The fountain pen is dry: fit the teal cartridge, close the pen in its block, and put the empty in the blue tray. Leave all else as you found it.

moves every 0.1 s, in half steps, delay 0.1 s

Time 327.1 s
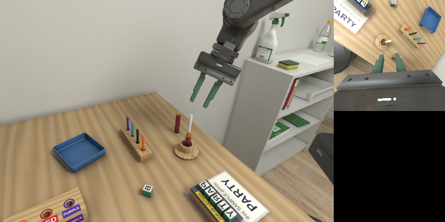C531 R528571370463591481409469529030e605449353

R516488474462558508500
R506498478462558506500
R492510482458556506500
R482520484456552504500
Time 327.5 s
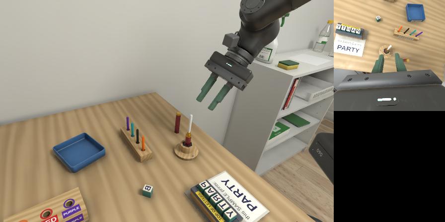C531 R530570365449583476434479572030e612447353

R476526488462544504500
R476528488470532504500
R476530488482518502500
R474530486492508500500
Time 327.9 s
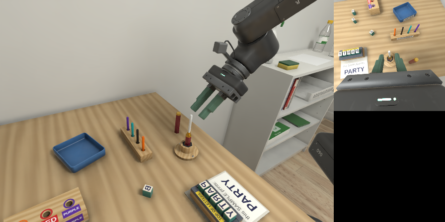C531 R525576363439574473458499591030e605450357

R476528486
R480524488
R490514494
R498504498
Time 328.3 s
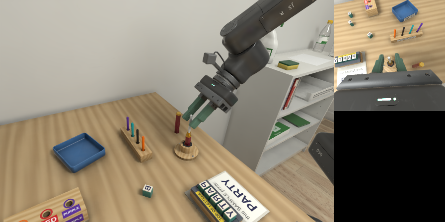C531 R520581360439574472460501592030e598454358

hold
hold
R502498498500500502495
hold
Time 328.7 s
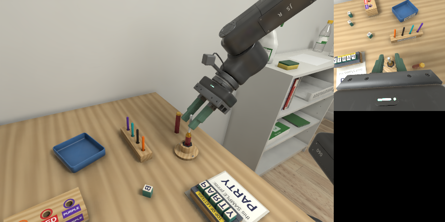C531 R520582360438574472460500592030e597455358

hold
hold
R502498500500500500495
hold
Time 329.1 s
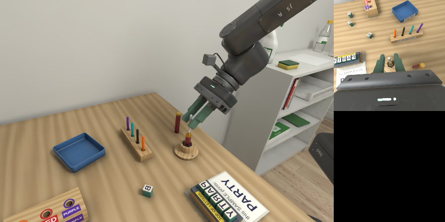C531 R520582360438573472460500592019e597455359

R502498500500500500495
hold
R502500500502500500495
hold
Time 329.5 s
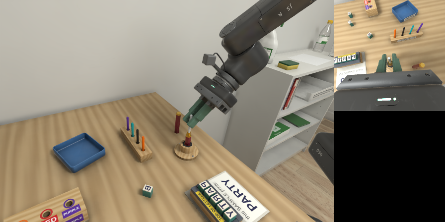C531 R520582360438574473460500592009e597455359

R502498498500500500497
hold
hold
R502488500
R502476500500500500497
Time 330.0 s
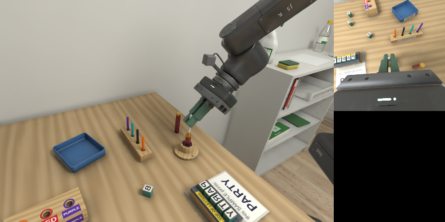C531 R520582360438574473460500592006e597455358

R502464500
R502460498
R496452498502498500505
R488448496506494502500
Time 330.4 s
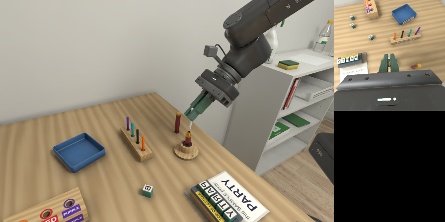C531 R520576360438574473460500592005e602452356

R462466494520484504500
R434496490534472504500
R412520486544462504500
R402530486548458508500
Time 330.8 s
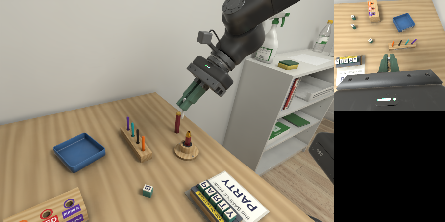C531 R512569359440576476449487585006e602451352

R400532486550458508500
R400532486550458508500
R400530486550456508500
R400532488550456508500
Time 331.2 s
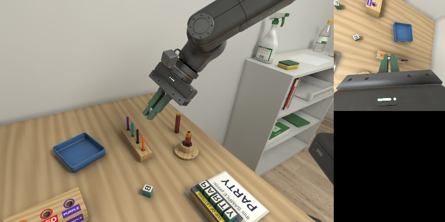C531 R491576357443581486428459556006e586460346

R398532488550456508500
R398532488550458508500
R404534488544464508500
R412538488534472506500
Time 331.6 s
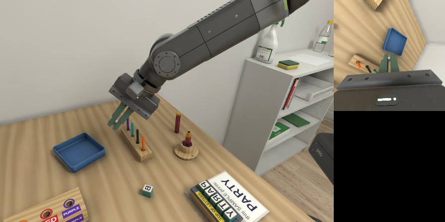C531 R468583354443582497418443512006e571474341

R422540490522480504500
R432542492514488504500
R450534496
R468524496
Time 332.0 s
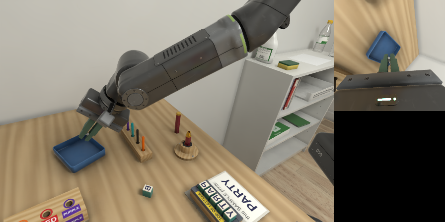C531 R451591352440580503420441488006e559489338

R486510498
hold
hold
hold
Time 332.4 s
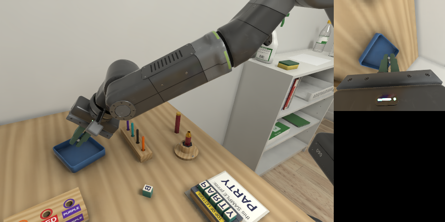C531 R446595351440580504421441487006e556494337

R502512502
R502524502
R502530502
R502526502
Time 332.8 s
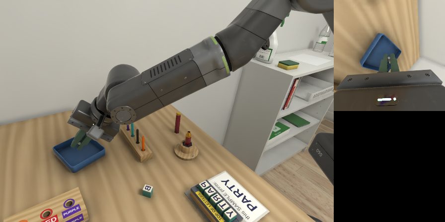C531 R446599351440580504420441487006e555496337

R502522502
R504516500
R502508500
R502500500
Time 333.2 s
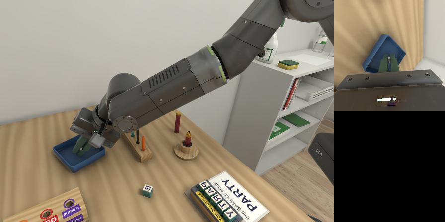C531 R446603351440580504420441487006e554499337

hold
hold
R502498500500500500513
hold
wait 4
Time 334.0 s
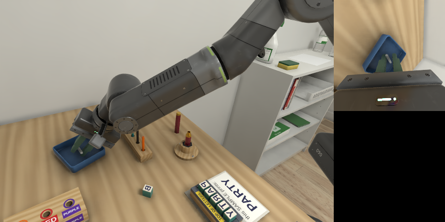C531 R446603351440580504421441487019e554499337

hold
hold
R502488500
R502470500
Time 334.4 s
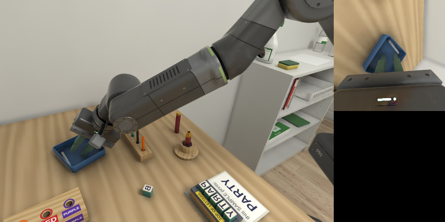C531 R446603351440580504421441487019e554499337

R504450502498500500500
R508436504496502498500
R520436510486510498500
R540450520472520496500
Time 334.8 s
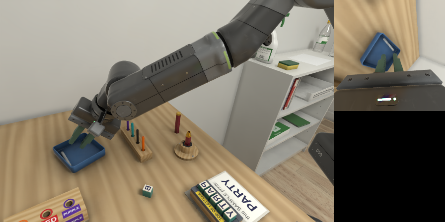C531 R447594352440580503420441489019e557493338

R560468534458530492500
R572478540450538490500
R578484542446542490500
R578484542444542490500
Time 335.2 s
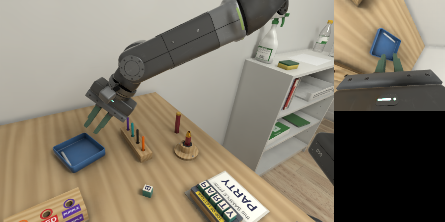C531 R458586358443582493419445521019e564482344

R578484544442542490500
R578484544442542490500
R576486542444540488500
R572486540446538490500
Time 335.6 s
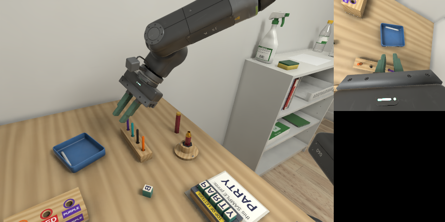C531 R475583367443579477430469564019e573473356

R558498534456532492500
R536516520470522494500
R516528506482512496500
R502532498
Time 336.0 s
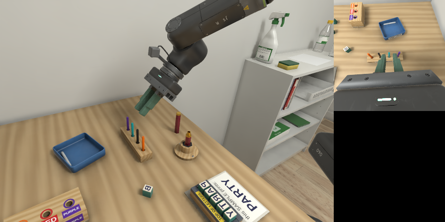C531 R487583373440572466447496585019e578470365

R498524496
R500510498500500500500
hold
hold
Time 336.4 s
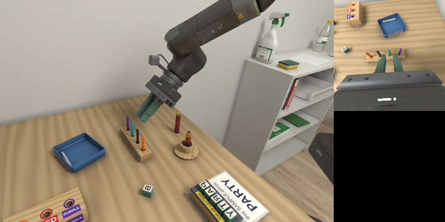C531 R486588373440572464449500586019e576473367

R500498498500500500500
R496504496
R488516490
R480526486
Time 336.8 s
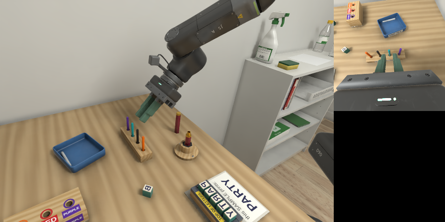C531 R486588373440572464449500586019e575473367

R476528484
R480526484
R482522486
R488516490
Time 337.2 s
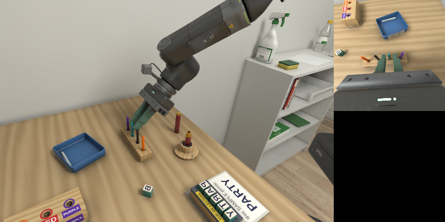C531 R481594370440572464449500586019e570478366

hold
hold
hold
R502500500500500500495
hold
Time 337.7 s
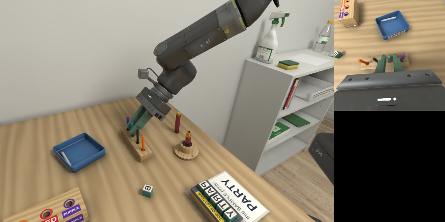C531 R480596369440572464449500586019e569480366

hold
hold
R502498498500500500495
hold
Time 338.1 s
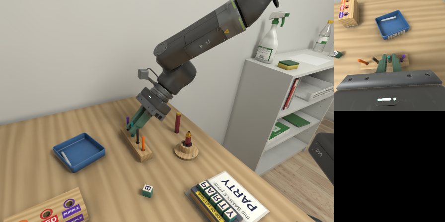C531 R480597369440572464449500586010e568480366

R502498500500500500497
R502498500
R502498500500500500497
hold
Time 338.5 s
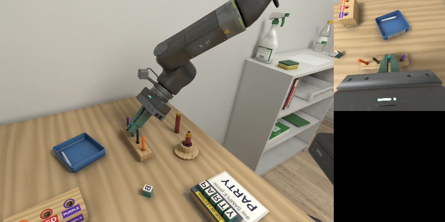C531 R480597369440572464449500586006e569480366

R500488498
R500474498500500500505
R502456500
R502442500
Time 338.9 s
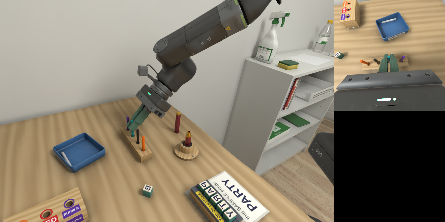C531 R479593369440572464449500586005e569479365

R510432498
R522428494500502500500
R548438490500504500500
R576460484500506500500
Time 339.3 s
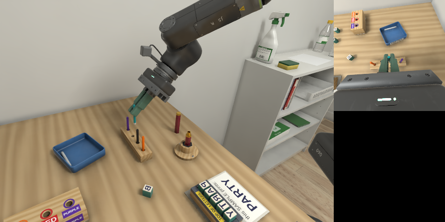C531 R483579368440572465450500586005e577471363

R596476482500508500500
R604484480500508500500
R604486478500508500500
R602486478500508500500
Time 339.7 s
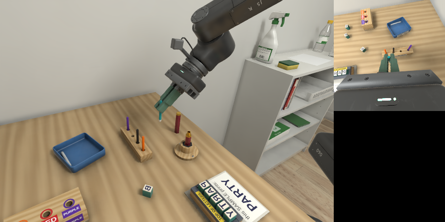C531 R503574364438571469455500589005e590459360

R588492482500508500500
R566502486
R540514492500502498500
R520522496
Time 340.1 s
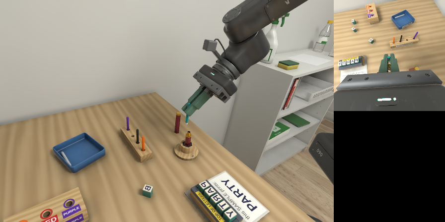C531 R519574361436571471459500591005e602452357

R508520498500502500500
R504510500
hold
hold
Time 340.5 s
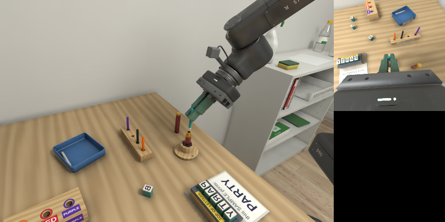C531 R521577361436572472460500592005e601452358

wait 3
R500498498
hold
hold
R502500498
hold
hold
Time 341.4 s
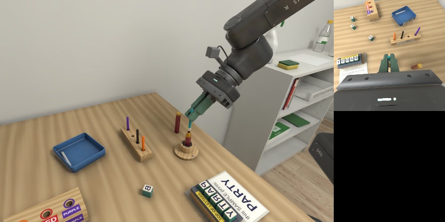C531 R520577360436572472460500592005e601452358

R502504500
R502508500
R502510500
R502508500
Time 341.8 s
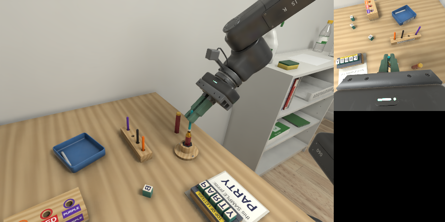C531 R520578360436572472460500592005e600453358

R502508498
R502506498
R502504498
hold
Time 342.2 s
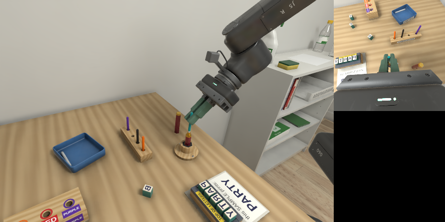C531 R521580360436571472460500592005e598454359

hold
R502508498
R502514498
R502516498
R502520498
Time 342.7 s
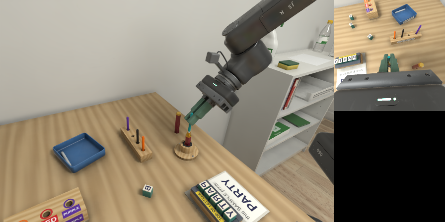C531 R521580360435571472460500592005e598454360

R502524498
R500528498
R500528498
hold
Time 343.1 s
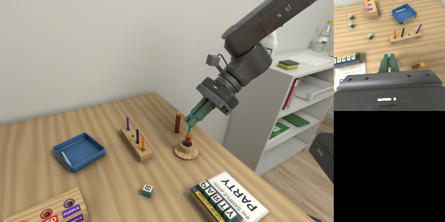C531 R521582360435570472460500592006e596455361

R502514498
R502506498
R502500498
R502496498
